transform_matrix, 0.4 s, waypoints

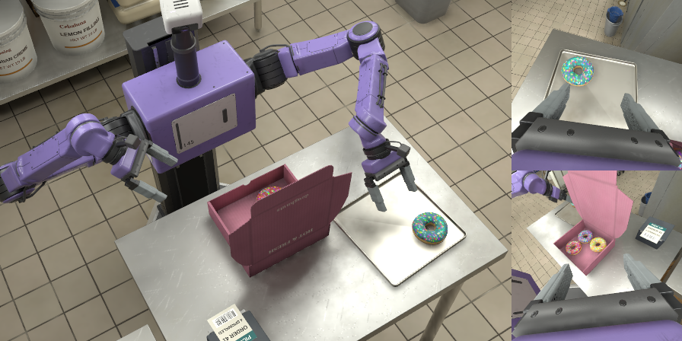R 360 -215 1173, 51 59 -63, 76 -65 1, 94. L 610 301 1009, 68 5 -73, 7 -100 0, 94. Base. Camera 1240 -462 2440, -51 28 -81, 51 86 -2
right matrix: 0.406 0.759 0.509 0.360 0.482 -0.651 0.586 -0.215 0.776 0.008 -0.630 1.173; gripper: 0.094
left matrix: 0.732 0.072 0.677 0.610 0.052 -0.997 0.050 0.301 0.679 -0.001 -0.734 1.009; gripper: 0.094
base: 0.000 0.000 0.000

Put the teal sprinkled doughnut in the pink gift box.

right matrix: 0.406 0.759 0.509 0.360 0.483 -0.651 0.586 -0.215 0.776 0.008 -0.631 1.173
left matrix: 0.671 0.098 0.735 0.690 0.066 -0.995 0.072 0.360 0.738 0.000 -0.674 0.989
